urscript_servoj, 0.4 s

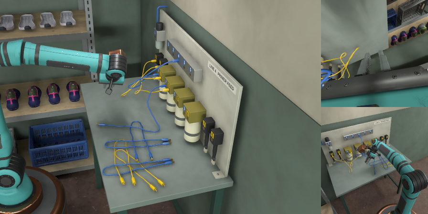R joints 11 -5 107 39 91 -94, 577 40 176, -6 65 -76, -98 12 18, 22. Camera 278 -1407 983, 31 79 -53, 93 -35 2
servoj([0.1953, -0.0910, 1.8690, 0.6735, 1.5912, -1.6400])
rq_move(203)

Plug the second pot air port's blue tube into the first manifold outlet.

servoj([0.2582, -0.0079, 1.9200, 0.5243, 1.7796, -2.2889])
